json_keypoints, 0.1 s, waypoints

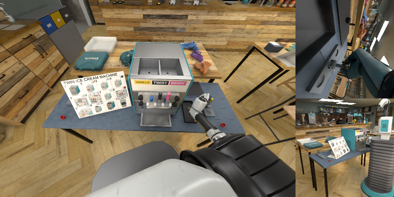R 329 -654 788, -33 -75 -57, 92 -39 -1, 0, tips 15 37 124, 16 58 126, 6 44 65, -10 41 58, -21 41 52. Base. Head -20 52. Camera 75 -31 1450, 56 -21 -80, -34 -94 1
{"arm": {"points": [367.9, -564.2, 856.7, 319.5, -650.3, 787.8, 337.9, -658.2, 787.6], "thumb": [15.1, 36.6, 124.2], "index": [15.7, 58.1, 125.6], "middle": [6.4, 43.9, 64.8], "ring": [-9.5, 40.9, 57.6], "little": [-21.5, 40.8, 52.3]}, "base": [0.0, 0.0, 0.000], "head": [-0.349, 0.902]}

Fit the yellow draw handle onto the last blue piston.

{"arm": {"points": [369.9, -564.5, 871.2, 321.5, -650.6, 802.4, 339.9, -658.5, 802.2], "thumb": [16.8, 51.6, 118.8], "index": [18.9, 43.9, 119.6], "middle": [6.3, 44.9, 62.7], "ring": [-10.5, 41.3, 57.0], "little": [-21.3, 41.2, 50.8]}, "base": [0.0, 0.1, 0.000], "head": [-0.360, 0.901]}
